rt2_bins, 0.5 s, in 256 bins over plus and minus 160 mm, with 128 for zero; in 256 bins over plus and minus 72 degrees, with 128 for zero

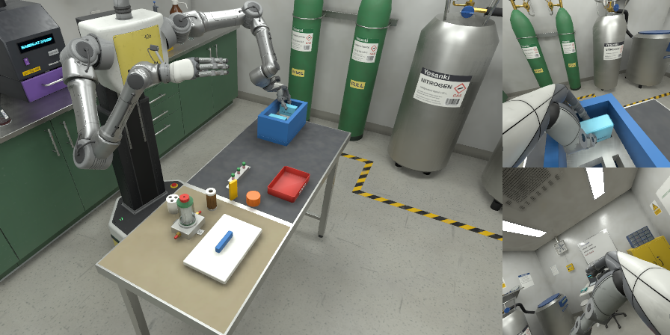R 565 -14 500, 24 94 -25, 90 -12 41, 104, tips 9 -10 133, 25 112 135, 7 113 135, -11 113 131. L 499 555 115, 48 9 -87, 20 -98 1, 15, tips 15 -27 134, 17 -68 135, 7 -48 68, -11 -47 60. Base. Camera 1392 -816 937, -51 62 -60, 77 64 0

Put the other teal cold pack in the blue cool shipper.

0 128 128 128 128 128 128 0 128 128 128 128 128 128 128 128 128 128 128 128 129 125 127 128 128 128 213 127 138 130 127 119 130 128 128 128 128 128 128 128 128 128
